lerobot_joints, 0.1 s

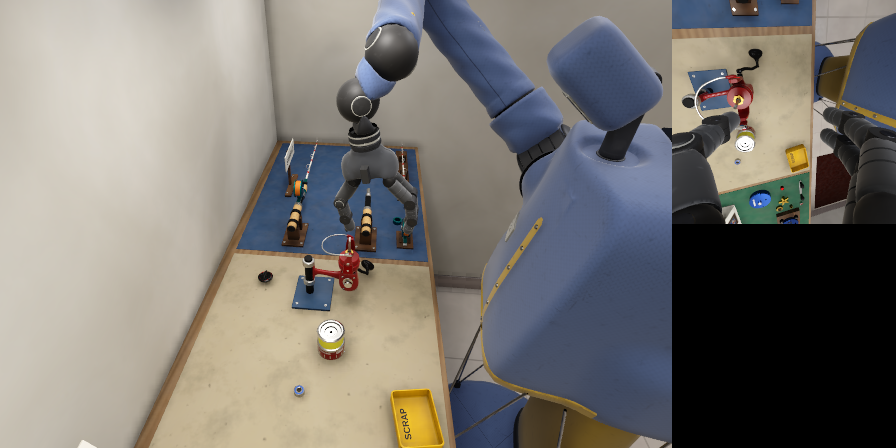R joints 131 22 -95 128 -66 48 21, 430 31 253, -22 0 -98, -97 -5 22, 105, tips 0 -68 177, 15 59 178, -15 60 179. Torso joints 513. Camera 327 718 781, 22 -76 -61, -96 -28 0
{"j1.pos": 131.4, "j2.pos": 22.3, "j3.pos": -95.5, "j4.pos": 128.4, "j5.pos": -66.4, "j6.pos": 47.7, "j7.pos": 21.4, "grip.pos": 69, "thumb_x.pos": 0.0, "thumb_y.pos": -67.9, "thumb_z.pos": 177.0, "index_x.pos": 15.2, "index_y.pos": 58.7, "index_z.pos": 178.3, "middle_x.pos": -15.2, "middle_y.pos": 60.2, "middle_z.pos": 178.5, "t1.pos": 513.2}

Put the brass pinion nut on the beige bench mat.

{"j1.pos": 132.1, "j2.pos": 22.1, "j3.pos": -96.2, "j4.pos": 128.5, "j5.pos": -66.6, "j6.pos": 45.4, "j7.pos": 19.9, "grip.pos": 57, "thumb_x.pos": 0.0, "thumb_y.pos": -58.9, "thumb_z.pos": 177.0, "index_x.pos": 15.2, "index_y.pos": 46.6, "index_z.pos": 178.3, "middle_x.pos": -15.2, "middle_y.pos": 49.2, "middle_z.pos": 178.5, "t1.pos": 512.5}
